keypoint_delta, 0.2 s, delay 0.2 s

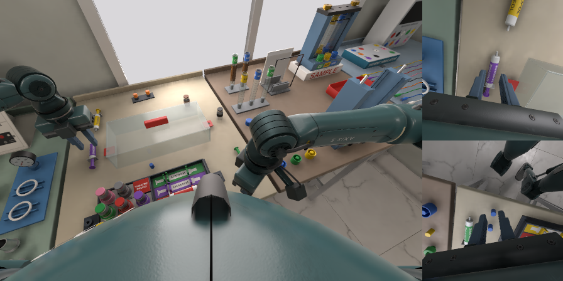R 97 420 179, -1 100 0, -64 -1 -77, 23. L -381 419 316, -1 100 -1, 93 1 38, 28. Base. Head 0 52. Camera 1312, 0 79 62, 100 0 0

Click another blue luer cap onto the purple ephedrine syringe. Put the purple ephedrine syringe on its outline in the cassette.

R499523499499500499499500499 L500524501500500501500500501 B500500500 E500499
